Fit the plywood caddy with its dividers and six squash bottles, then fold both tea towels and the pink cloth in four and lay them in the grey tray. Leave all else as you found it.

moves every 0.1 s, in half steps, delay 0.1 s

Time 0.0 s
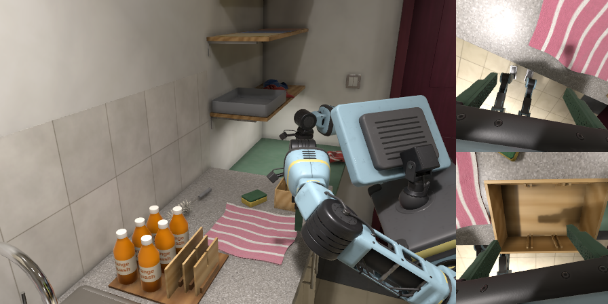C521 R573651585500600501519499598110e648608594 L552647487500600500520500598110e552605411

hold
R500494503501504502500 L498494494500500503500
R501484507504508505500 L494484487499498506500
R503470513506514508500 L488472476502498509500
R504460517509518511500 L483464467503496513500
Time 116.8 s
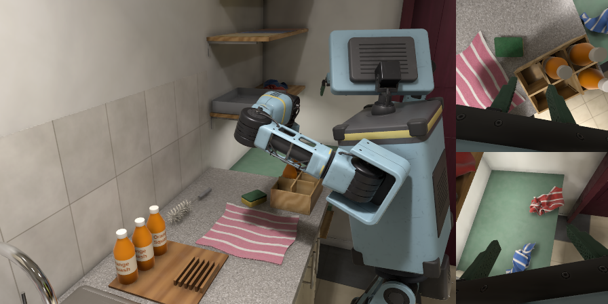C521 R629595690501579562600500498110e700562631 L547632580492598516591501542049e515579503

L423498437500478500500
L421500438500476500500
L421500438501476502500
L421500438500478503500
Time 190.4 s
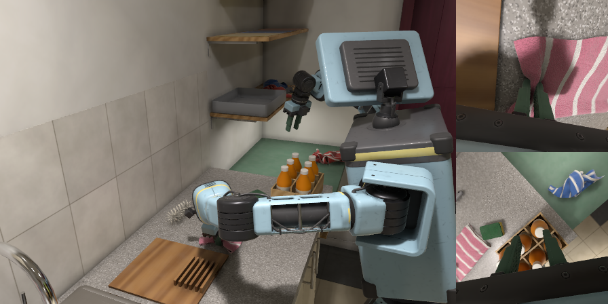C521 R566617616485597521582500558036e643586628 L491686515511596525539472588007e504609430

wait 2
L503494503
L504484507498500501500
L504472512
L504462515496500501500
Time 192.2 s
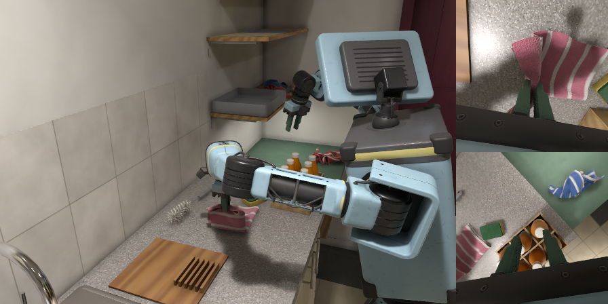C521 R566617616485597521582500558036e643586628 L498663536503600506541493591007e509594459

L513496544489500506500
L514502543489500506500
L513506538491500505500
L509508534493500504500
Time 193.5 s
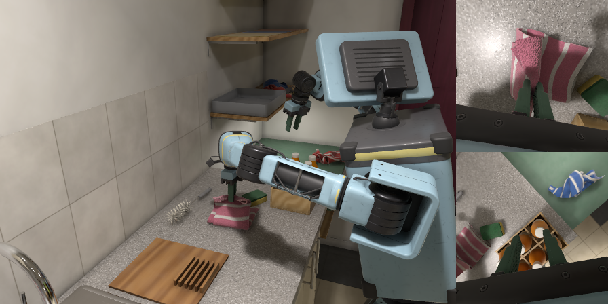C521 R566617616485597521582500558036e643586628 L503664551497600496541505591007e518596478

L506516521510502502500
L507518525513500503500
L507522528514500504500
L509522526514500504500
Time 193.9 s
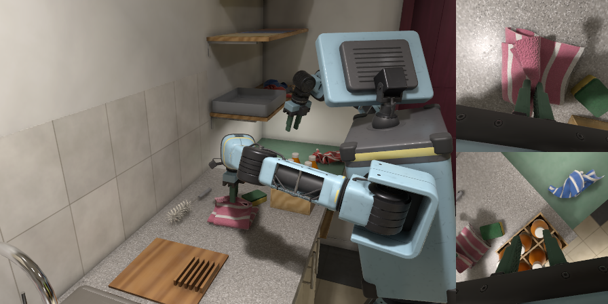C521 R566617616485597521582500558036e643586628 L504668555495600503541499591007e518599478

L509524526513500503500
L507524525511500504500
L506528523508502504500
L508530522
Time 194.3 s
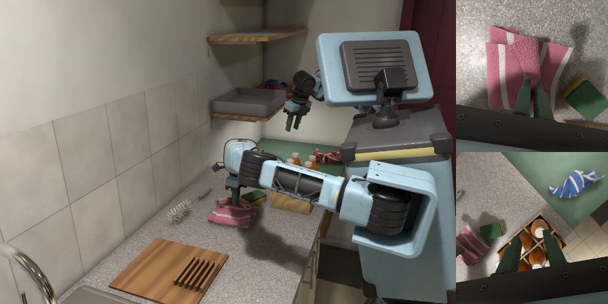C521 R566617616485597521582500558036e643586628 L506673561492599512541493591007e519602480

L506532521
L507528518
L504524515
L503516510503500500500
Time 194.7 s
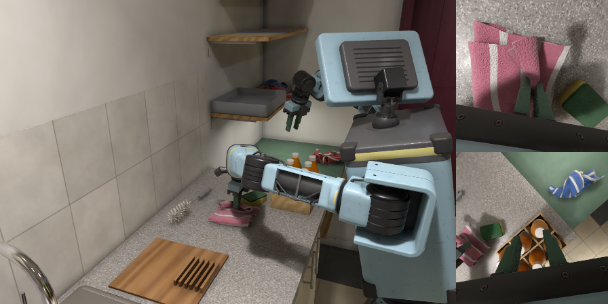C521 R566617616485597521582500558036e643586628 L508680565492599512542492590007e522607484

L502512506
hold
hold
hold
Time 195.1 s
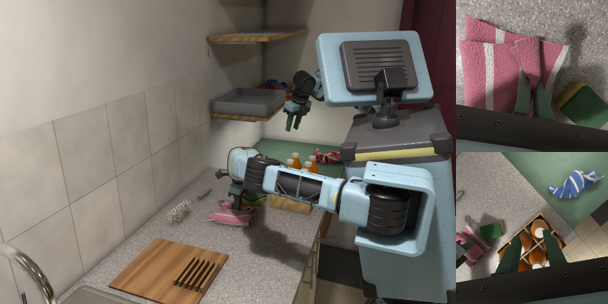C521 R566617616485597521582500558036e643586628 L508682566492599513542491590007e522608484

hold
L501500504500500500509
L502500506500500500521
L505500509
L503500510500500500508
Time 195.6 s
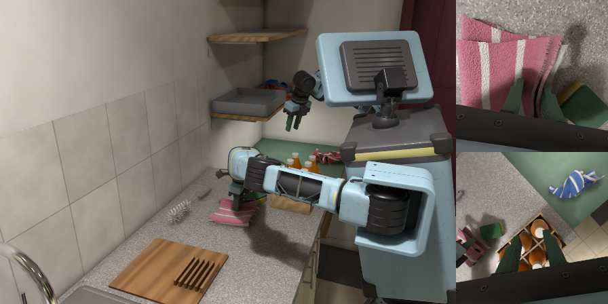C521 R566617616485597521582500558036e643586628 L508682567492599513542491590028e523608485

L504500512
L506498511
L507494512
L506488513
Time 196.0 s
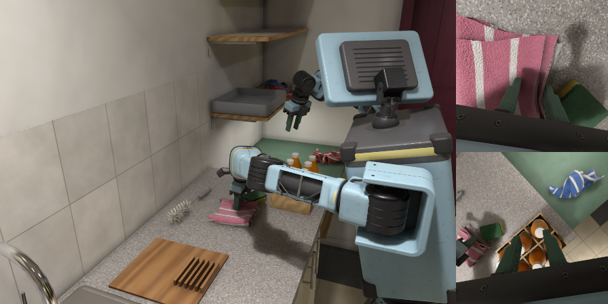C521 R566617616485597521582500558036e643586628 L509681569492599513542491590036e525608488

L507478515
L506470513
L504462507
L500456500500500500509
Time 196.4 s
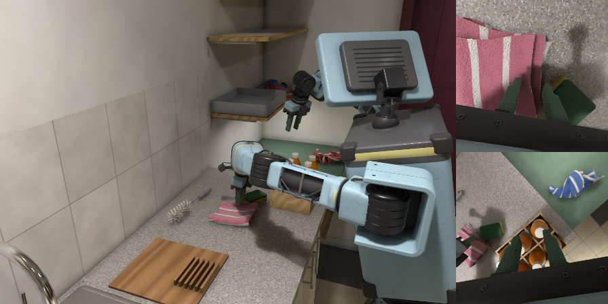C521 R566617616485597521582500558036e643586628 L511675572492599513542491590036e527606490

L500446490e489458486
L501436476e480446472
L499430454
L495432434
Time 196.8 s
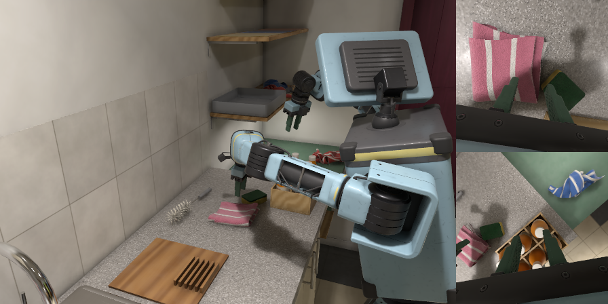C521 R566616616485597521582500558036e643586628 L511662567492599513542491590045e522595483

L490446418
L485460412
L484476420
L488486435
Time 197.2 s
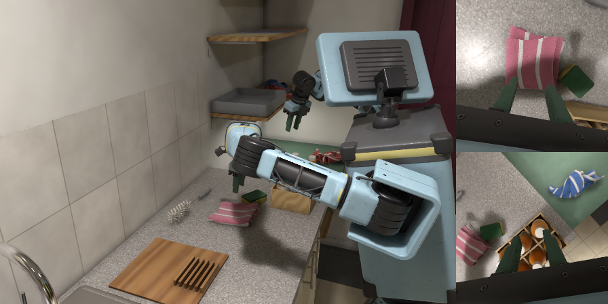C521 R566617616485597521582500558036e643586628 L508653549492599514542491590045e514586465

L492494455499500498500
L494498471
L496502485
hold
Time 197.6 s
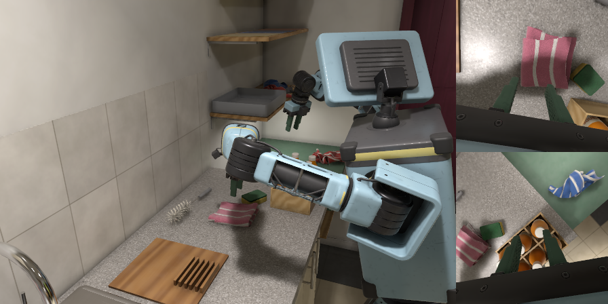C521 R566617616485597521582500558036e643586628 L506652542492599513542491590045e511585458

hold
hold
L498512501500498497500
L493526501502496493500
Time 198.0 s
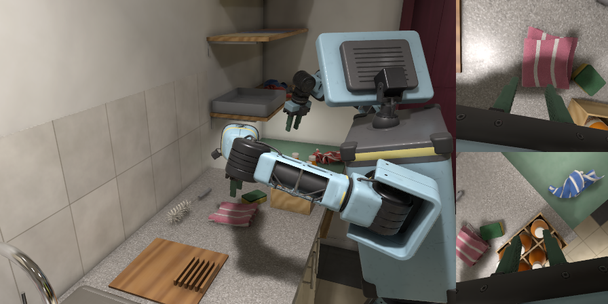C521 R566617616485597521582500558036e643586628 L506653542493599513542491590045e511586458

L488542502504494492500
L484550503505492491500
L483560504506490488500
L481564502507490487500
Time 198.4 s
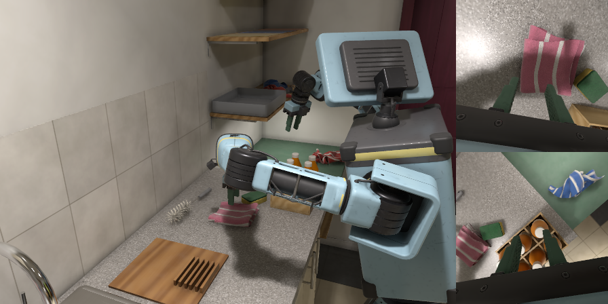C521 R566617616485597521582500558036e643586628 L503663543500599516535485592045e509594458

L484566503506492488500e494542499
L488564502505492491500e497538503
L494558502
L496548501
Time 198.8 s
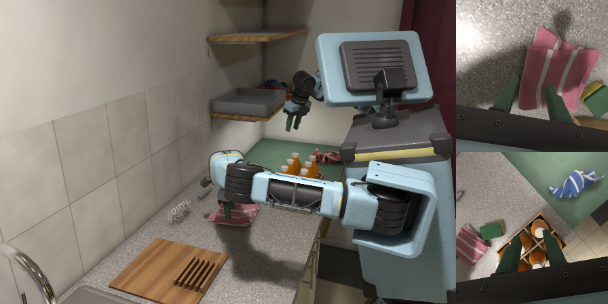C521 R566616616485597521582500558036e643586628 L500677544506598520529479594045e509603459

L500536500
L499526498
L497518500
L500518500
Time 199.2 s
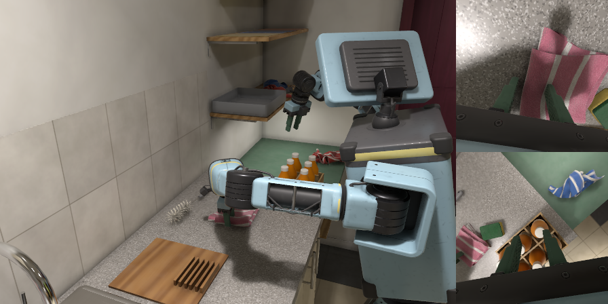C521 R566617616485597521582500558036e643586628 L500683544506598520529479593045e509606459

L500512500
L500508500
L500506500
L500506500
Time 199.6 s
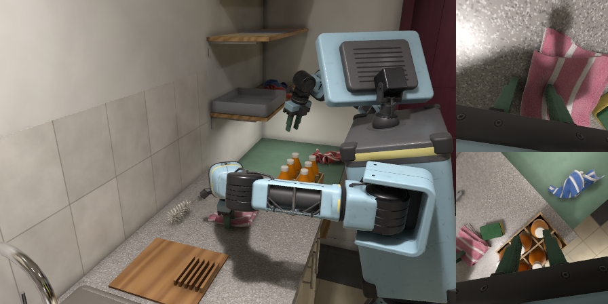C521 R566617616485597521582500558036e643586628 L500685544506598520529479593045e509608460

hold
hold
hold
L501502502504500499496
L501502504507500496491
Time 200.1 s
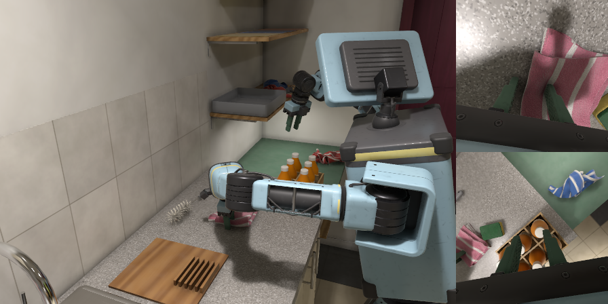C521 R566617616485597521582500558036e643586628 L500685544506598520529479593044e509608459

L502504506507500496500
L502504506509500498495
L502502506509500498500
L501502504509500498492
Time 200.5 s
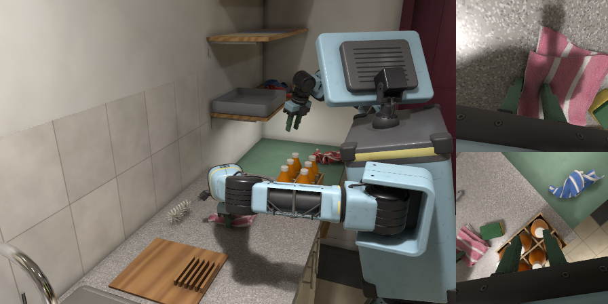C521 R566617616485597521582500558036e643586628 L501685545508596527529472592031e508609457

L502504506510500497500
L502504506512500496496
L502502506516500495500
L501504504516500495492
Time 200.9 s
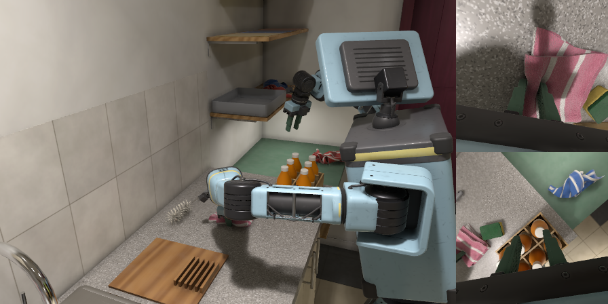C521 R566617616485597521582500558036e643586628 L501685546510593535528464589020e507612453

L502502506515500496500
L502502506510500497492
hold
L501504502502500499503
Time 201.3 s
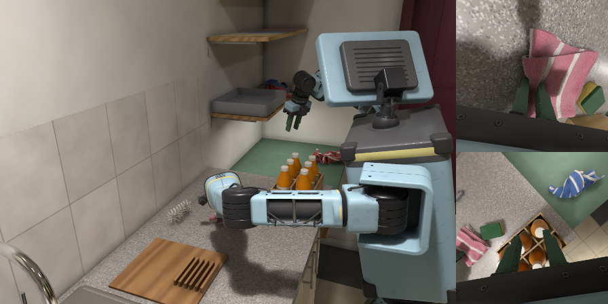C521 R566617616485597521582500558036e643586628 L501685547513589543526455585012e507614450

hold
L501504502500500500492
L501504502500500500492
L500504500499500498494
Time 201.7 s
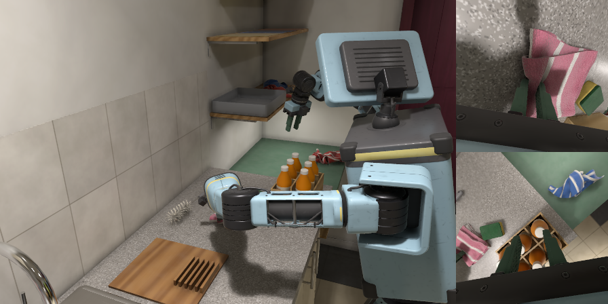C521 R566617616485597521582500558036e643586628 L501685547513589544527454585012e507614450

L500502500499500498494
L500504500498500501494
hold
hold
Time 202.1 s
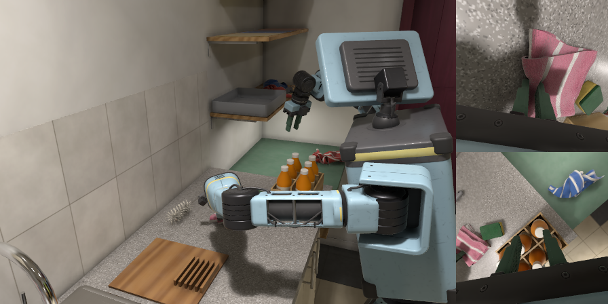C521 R566617616485597521582500558036e643586628 L501685548513589544527454585011e507614450

hold
hold
L502490499499500498500
L502474499
L500454500
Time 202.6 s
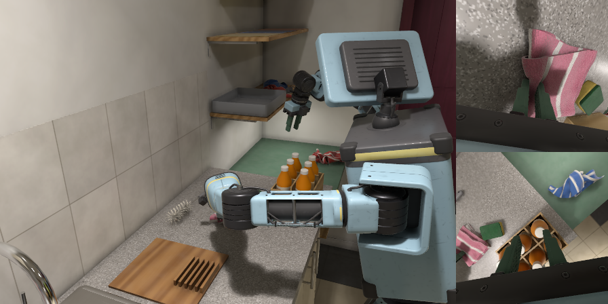C521 R566617616485597521582500558036e643586628 L501683547513589544527454585011e506613449

L500440500
L500430497504498499500
L503428495509496498500e495462475
L503426495510496497500e496464470
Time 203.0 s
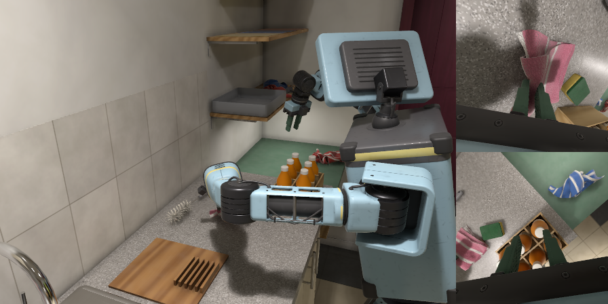C521 R566617616485597521582500558036e643586628 L502670547513588545526453584011e505606446

L505426493512496496500e496470467
L504428489513496494500e496476460
L503426485515494496500
L499436477512486498500
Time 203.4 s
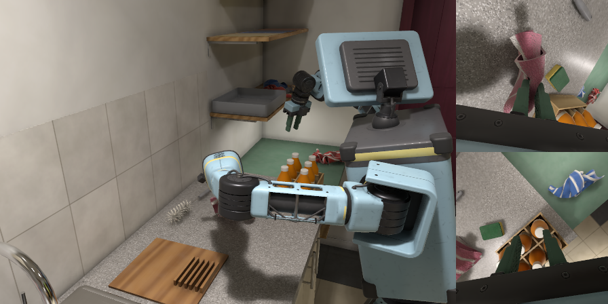C521 R566617616485597521582500558036e643586628 L502654545514584553522445581011e505599438

L498446468507478499500
L494454461507476499500
L492458458507476499500
L490460456506474501500
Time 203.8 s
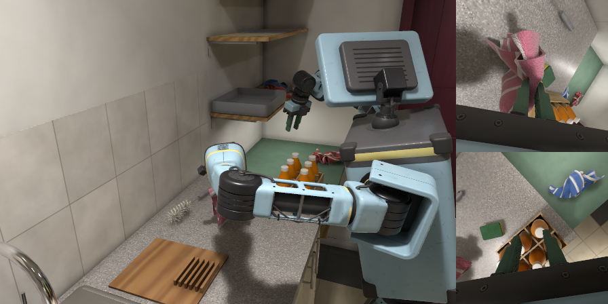C521 R566617616485597521582500558036e643586628 L501643538505580559509440580010e505593426

L492464458506476501500
L494478474503486500500
L498492491502494499500
hold
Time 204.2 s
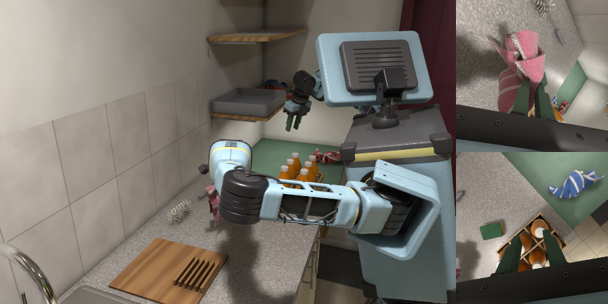C521 R566616616485597521582500558036e643586628 L500637530497579562499438579010e507589419

hold
hold
hold
hold
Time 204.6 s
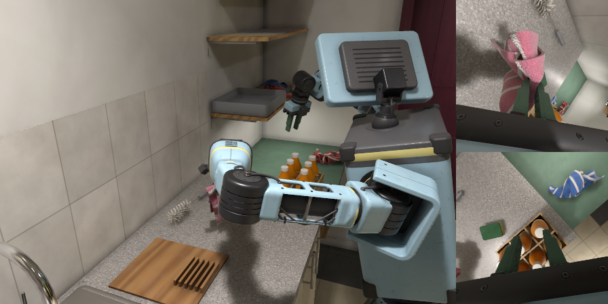C521 R566617616485597521582500558036e643586628 L500637531497578562499438578010e507589419

hold
hold
hold
hold
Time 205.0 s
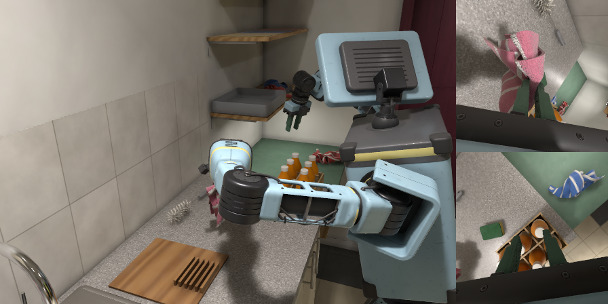C521 R566617616485597521582500558036e643586628 L500637531497578562499438578010e507589419

hold
hold
hold
hold
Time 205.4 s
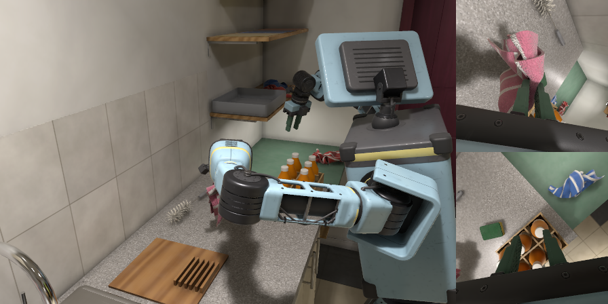C521 R566617616485597521582500558036e643586628 L500637531497578562499438578010e507589419

hold
hold
hold
hold
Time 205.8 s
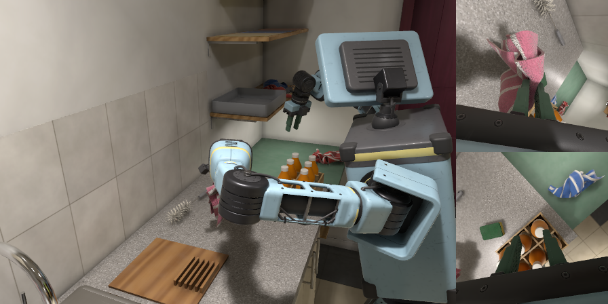C521 R566617616485597521582500558036e643586628 L500637531497578562499438578010e507589419

hold
hold
hold
hold
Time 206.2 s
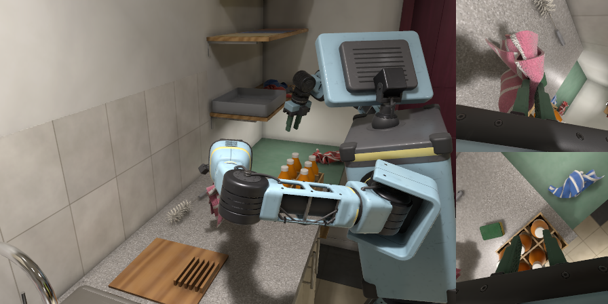C521 R566617616485597521582500558036e643586628 L500637531497578562499438578010e507589419

hold
hold
hold
R499500498 L499498498
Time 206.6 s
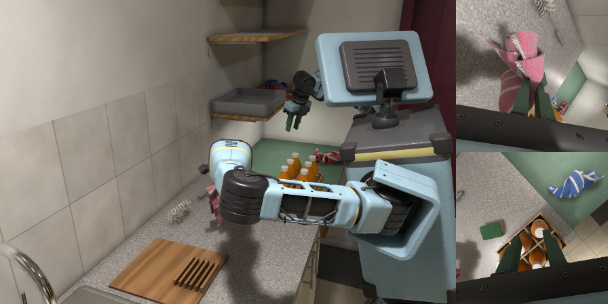C521 R566617616485597521582500558036e643586628 L500637531497578562499438578010e507589419

R494500492500496500500 L498490491502494499500
R489500483500494500500e490488498 L496480483503488500500
R483500473500490500500e485484497 L493468469503482500500
R478500466500488500500 L491458461506478501500
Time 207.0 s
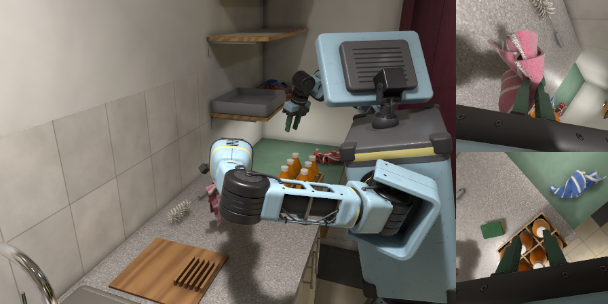C521 R564616614484597521580500560036e641584628 L499634528493578562495437578010e508587415

R473502460499486498500 L492456455506476501500
R470498460500486500500 L491450454506474501500e521476452
R469500458500486500500 L489448452506472501500e523474453
R470502457500486500500 L489450452506472501500e523478455
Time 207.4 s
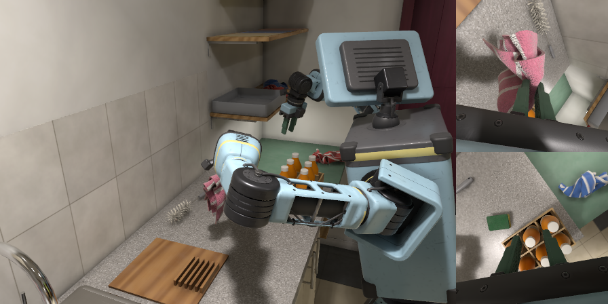C521 R558616606483597519573500568036e634581627 L497624518481575563482434573010e512582405

R473500457500484500500 L489448452506474501500e523484455
R473502457500484500500 L489450452506474501500e524484457
R470500457498486501500 L489446452508472501500
R470506457498488501500 L490452449507472502500
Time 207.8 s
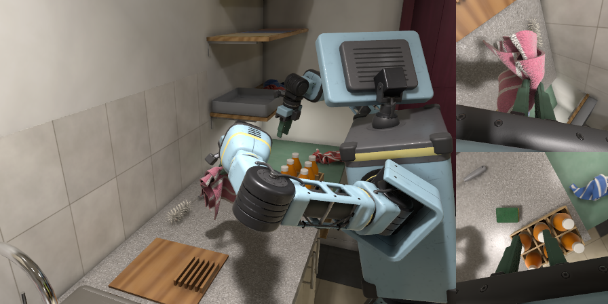C521 R552617596481597517565499576036e626578625 L494612508468572561469431565010e518579396

R472506459500488500500 L488450450506472501500
R473506457500488500500 L491446454506474501500
R473506457500490500500e463484483 L490442459507474502500
R473506457500490500500 L491438464505472503500
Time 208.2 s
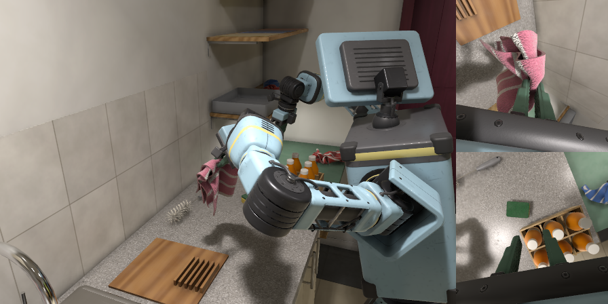C521 R546618587479597515558500581036e618576622 L492601498455569557458428554010e522576390

R475506456500490500500 L492430471505472503500
R475508456498490501503 L491428479505474506500
R474508459498490501500 L490424482506474508500e516460510
R474508459500488500500 L492422481505472506500
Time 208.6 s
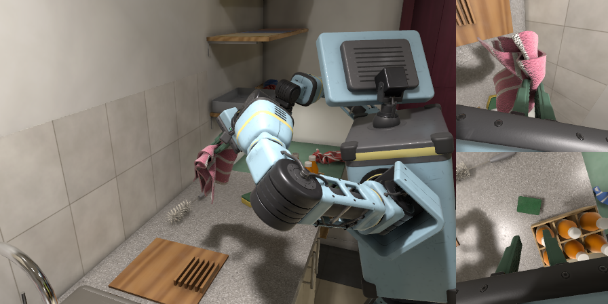C521 R540619578478597513552500585039e610575619 L490586492442565550451424543010e525570390

R473506457500488500500 L494422479505472506500
R473506457500490500500e467488478 L492424481505474506500
R477508462500492500500 L492434484505478506500
R481504467498492501500 L494442487505480506500e500484518
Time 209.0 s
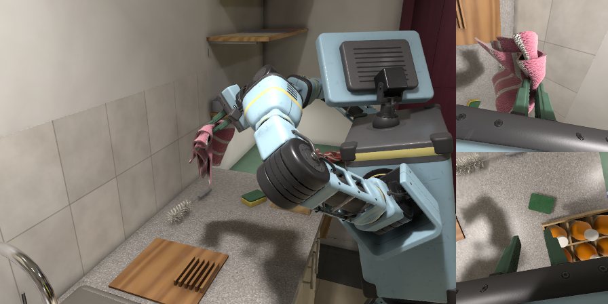C521 R534621569478597512545499589039e602573614 L488570488431560539448420530010e528562393

R487504477498494501500 L497456490504484505500e495492517
R491504486500496500500 L498474494503490503500
R495500494 L499486496501494502500
hold
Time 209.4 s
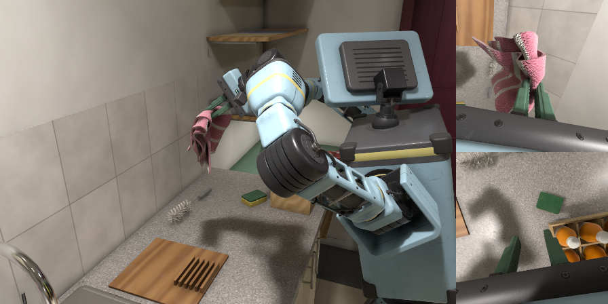C521 R532622565477597511542500591039e599573612 L487562486426558534447418524010e528560396

hold
L500500500501500502500
R500500500
hold
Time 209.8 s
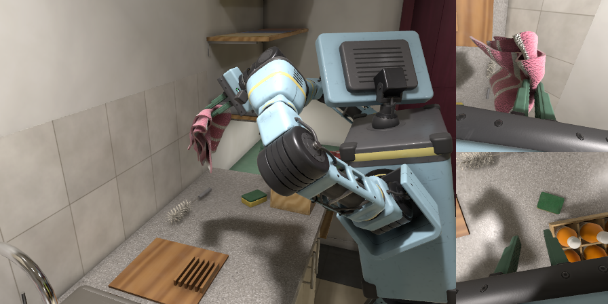C521 R532622565477597511542500591039e599573612 L487562486425557533448418524010e528560396

hold
hold
hold
hold
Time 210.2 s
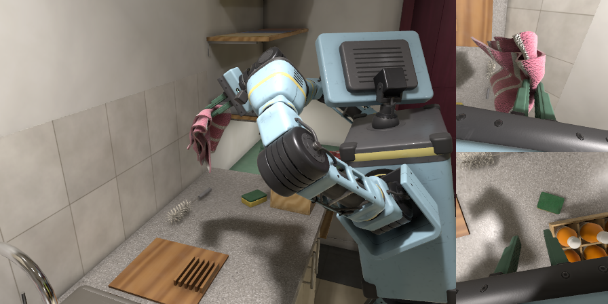C521 R532622565477597511542500591039e599573612 L487562486425557534448418524010e528560396

hold
hold
hold
hold
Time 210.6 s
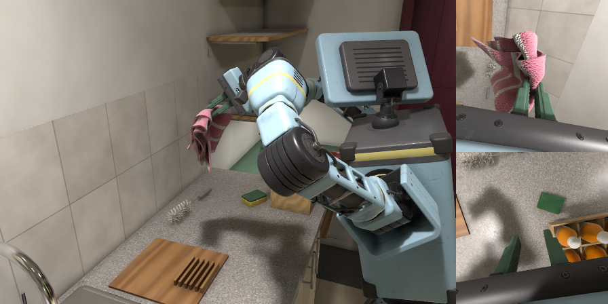C521 R532621565477597511542500591039e599573612 L487562486425557534448418524010e528560396

hold
hold
hold
hold
B500498500
